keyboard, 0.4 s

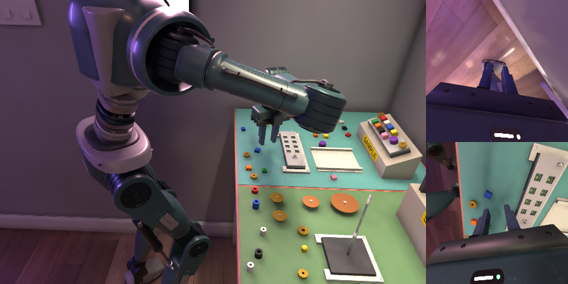R 180 592 864, 0 100 0, 93 0 36, 31. L -422 1051 1098, -1 100 -3, 84 3 55, 21. Base. Camera 1454, 1 57 82, 100 -1 0

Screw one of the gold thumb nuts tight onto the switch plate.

R> a50 f11 s8 q5
